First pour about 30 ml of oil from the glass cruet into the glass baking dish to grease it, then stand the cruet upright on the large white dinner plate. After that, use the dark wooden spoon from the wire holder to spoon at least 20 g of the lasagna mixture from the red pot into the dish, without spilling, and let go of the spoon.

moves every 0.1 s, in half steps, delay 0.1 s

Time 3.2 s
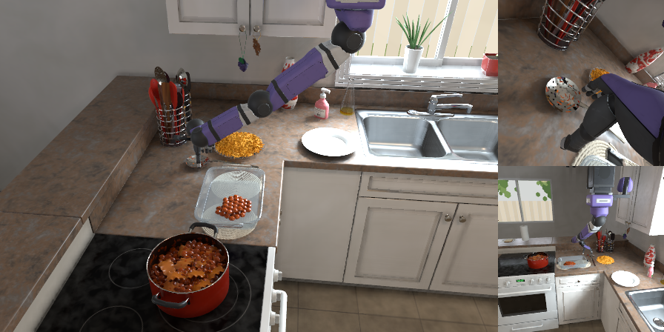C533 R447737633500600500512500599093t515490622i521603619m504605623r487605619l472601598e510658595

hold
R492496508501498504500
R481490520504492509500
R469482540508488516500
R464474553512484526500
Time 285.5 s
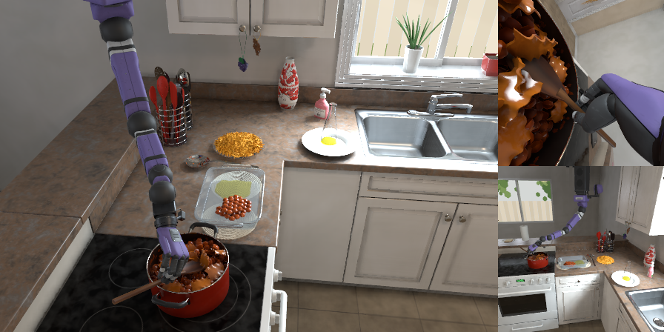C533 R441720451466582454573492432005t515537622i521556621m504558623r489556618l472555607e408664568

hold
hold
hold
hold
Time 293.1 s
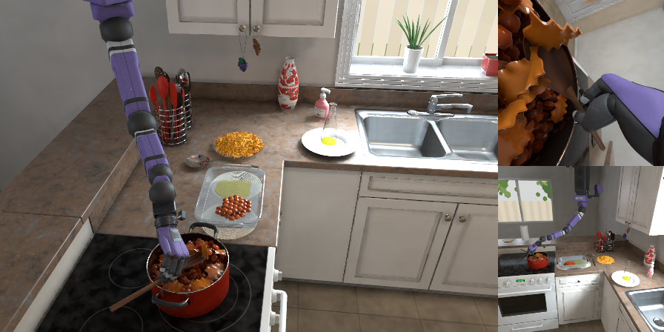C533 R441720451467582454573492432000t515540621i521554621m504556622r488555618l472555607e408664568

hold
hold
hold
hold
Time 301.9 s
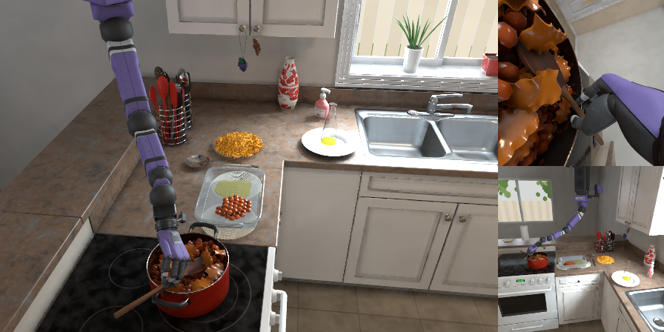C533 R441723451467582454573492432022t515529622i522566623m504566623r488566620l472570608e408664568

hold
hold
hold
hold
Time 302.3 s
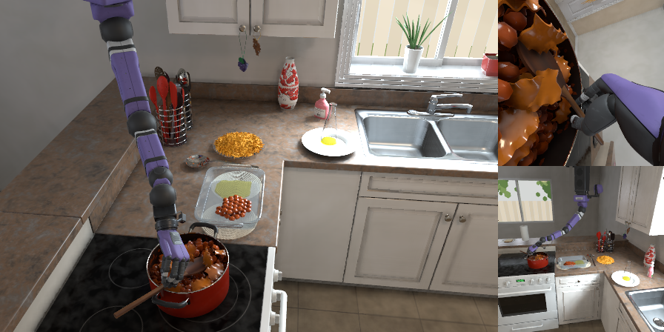C533 R441723451467582454573492432022t515529622i522566623m504566623r488566620l472570608e408664568

hold
hold
hold
hold
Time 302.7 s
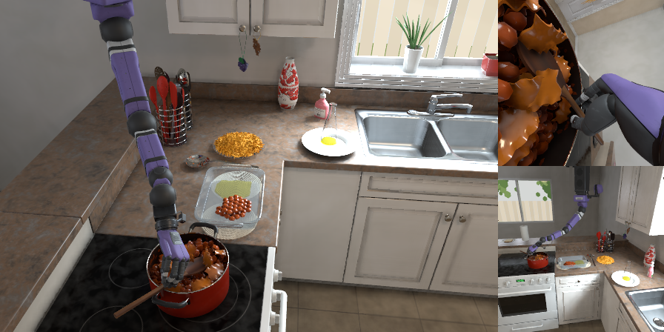C533 R441723451467582454573492432022t515529622i522566623m504566623r488566620l472570608e408664568

hold
hold
hold
hold
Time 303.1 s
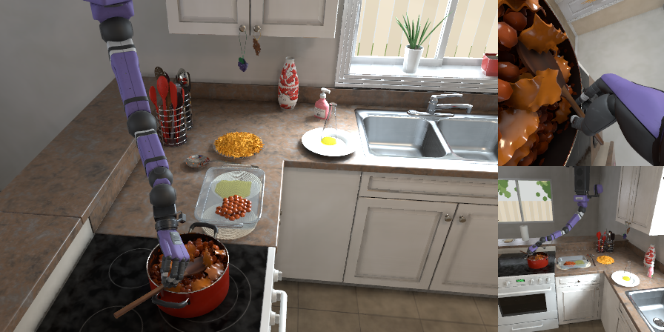C533 R441723451467582454573492432022t515529622i522566623m504566623r488566620l472570608e408664568

hold
hold
hold
hold
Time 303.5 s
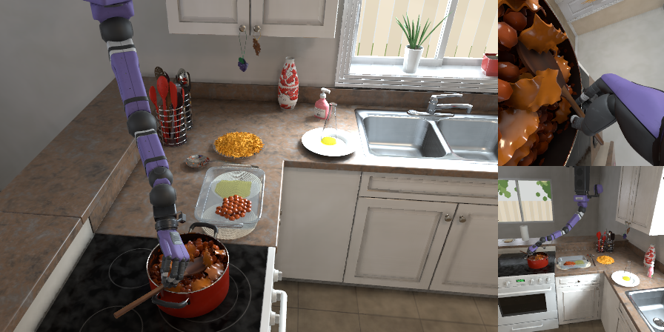C533 R441723451467582454573492432022t515529622i522566623m504566623r488566620l472570608e408664568

hold
hold
hold
hold
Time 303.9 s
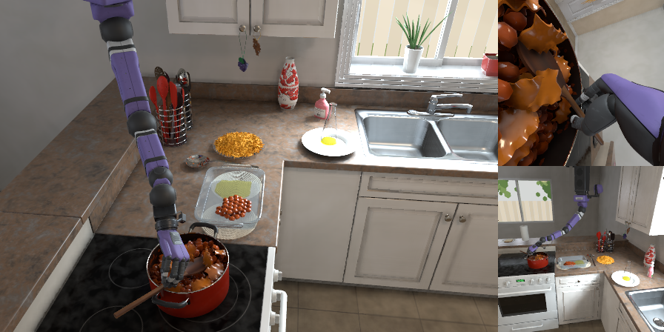C533 R441723451467582454573492432022t515529622i522566623m504566623r488566620l472570608e408664568

hold
hold
hold
hold
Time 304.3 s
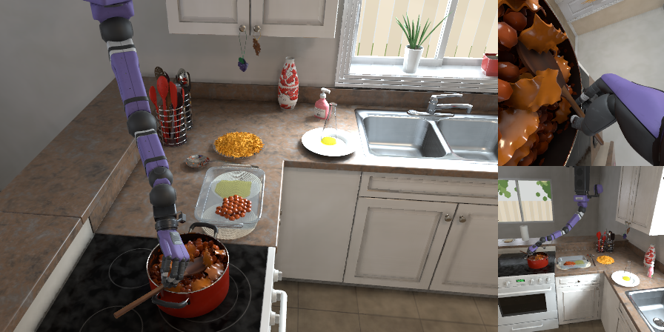C533 R441723451467582454573492432022t515529622i522566623m504566623r488566620l472570608e408664568

hold
hold
hold
hold
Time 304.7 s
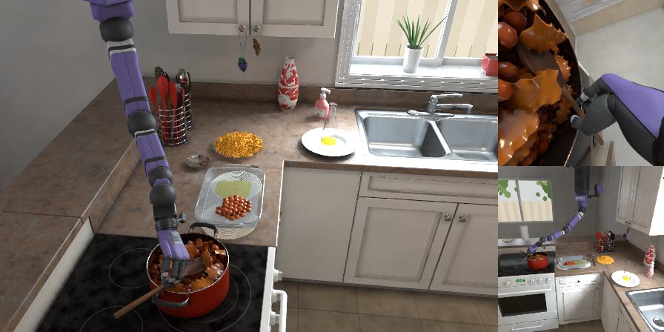C533 R441723451467582454573492432022t515529622i522566623m504566623r488566620l472570608e408664568

hold
hold
hold
hold
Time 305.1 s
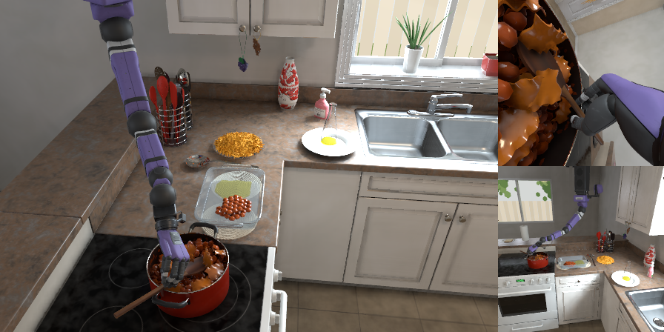C533 R441723451467582454573492432022t515529622i522566623m504566623r488566620l472570608e408664568

hold
hold
hold
hold
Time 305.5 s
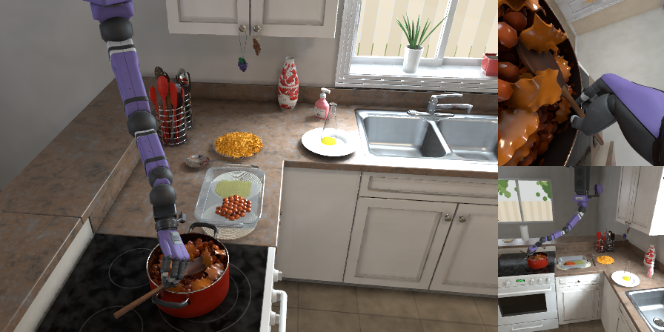C533 R441723451467582454573492432022t515529622i522566623m504566623r488566620l472570608e408664568

hold
hold
hold
hold
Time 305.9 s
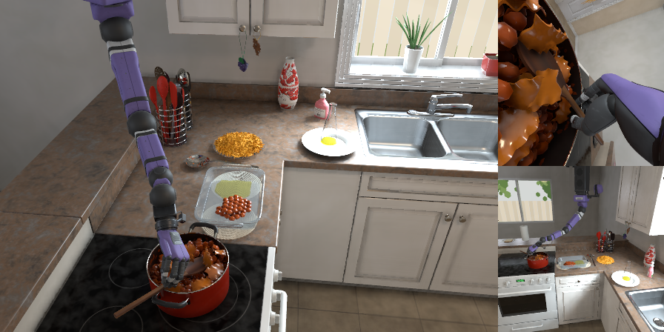C533 R441723451467582454573492432022t515529622i522566623m504566623r488566620l472570608e408664568

hold
hold
hold
hold
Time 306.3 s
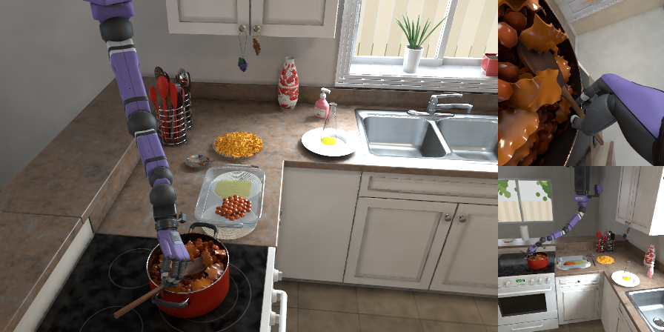C533 R441723451467582454573492432022t515529622i522566623m504566623r488566620l472570608e408664568

hold
hold
hold
hold
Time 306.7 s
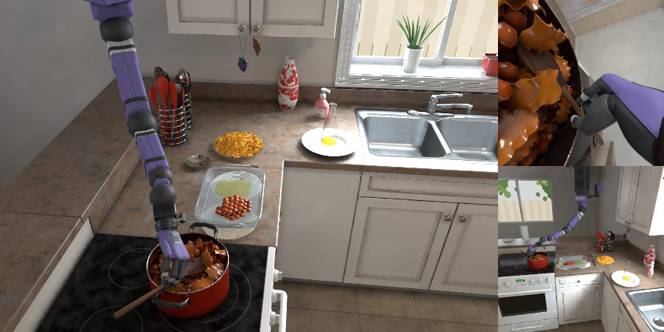C533 R441723451467582454573492432022t515529622i522566623m504566623r488566620l472570608e408664568

hold
hold
hold
hold
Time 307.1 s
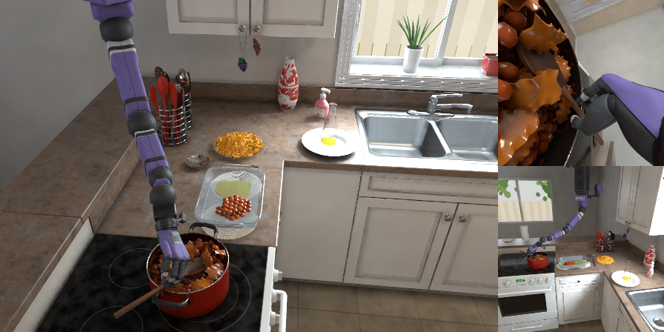C533 R441723451467582454573492432022t515529622i522566623m504566623r488566620l472570608e408664568

hold
hold
hold
hold
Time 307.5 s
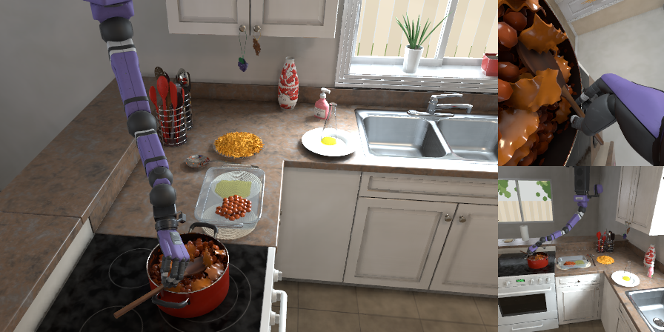C533 R441723451467582454573492432022t515529622i522566623m504566623r488566620l472570608e408664568

hold
hold
hold
hold
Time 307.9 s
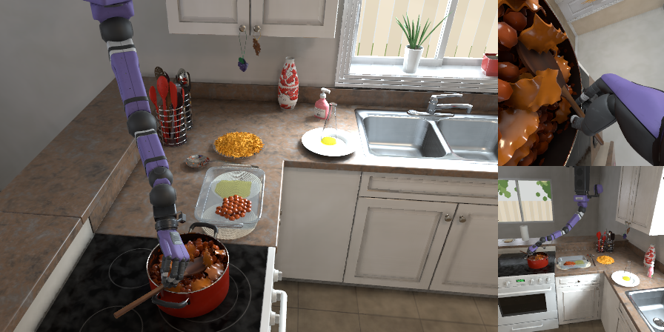C533 R441723451467582454573492432022t515529622i522566623m504566623r488566620l472570608e408664568

hold
hold
hold
hold
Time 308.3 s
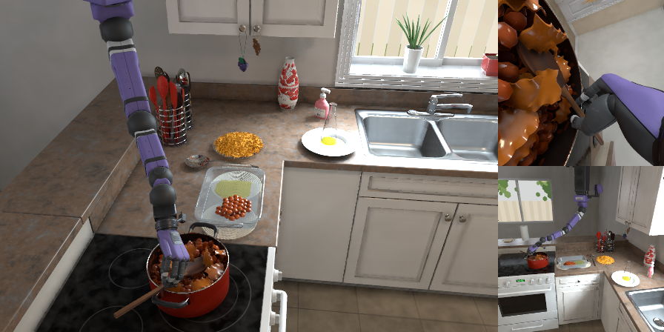C533 R441723451467582454573492432022t515529622i522566623m504566623r488566620l472570608e408664568

hold
hold
hold
hold
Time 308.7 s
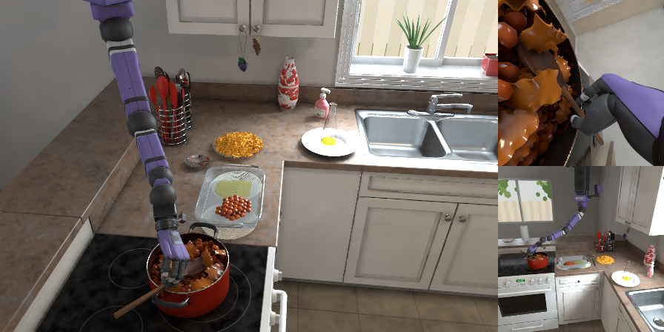C533 R441723451467582454573492432022t515529622i522566623m504566623r488566620l472570608e408664568

hold
hold
hold
hold
